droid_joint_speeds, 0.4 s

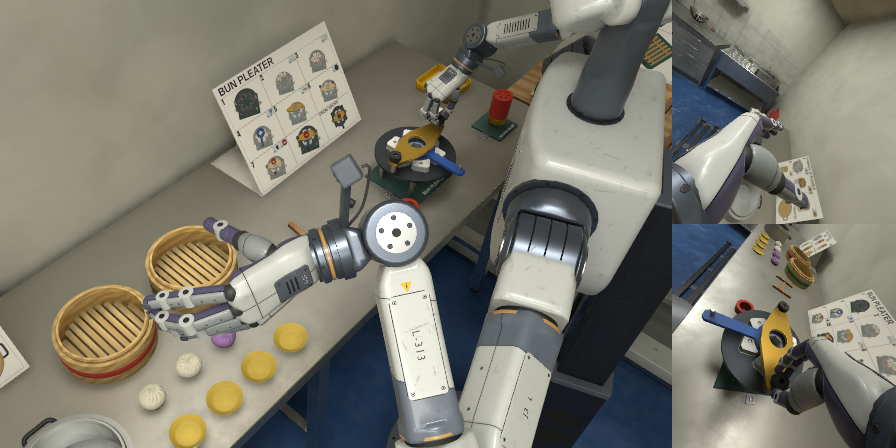R joints -49 78 17 80 133 -51 -96, 334 -563 136, 0 0 -100, 62 78 0, 21, tips 15 27 124, 25 62 126, 6 64 125, -10 41 58, -21 41 53. L joints -2 74 46 140 36 -96 135, 438 474 666, 98 -4 -22, -3 -100 4, 96, tips 15 12 123, 21 -106 124, 4 -106 125, -13 -107 122, -28 -104 102. Torso joints 888. Base. Camera 158 839 1220, 20 -64 -74, -94 -35 4

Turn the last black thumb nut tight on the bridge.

[-0.50, -0.35, 0.54, 0.51, -0.84, 0.83, 1.63, 0.94, 0.000, 0.000, 0.000, 0.000, 0.000, 0.000, 0.000, 0.000, 0.000, -0.002, 0.006, -0.005, 0.000, 0.000, 0.000, 0.00, 0.00, -0.01, 0.01, -0.01, 0.00, 0.01, 0.00, 0.000, 0.000, 0.000, 0.000, 0.000, 0.000, 0.000, 0.000, 0.000, 0.000, 0.000, 0.000, 0.000, 0.000, 0.000, 0.004, 0.000, 0.000, 0.000]
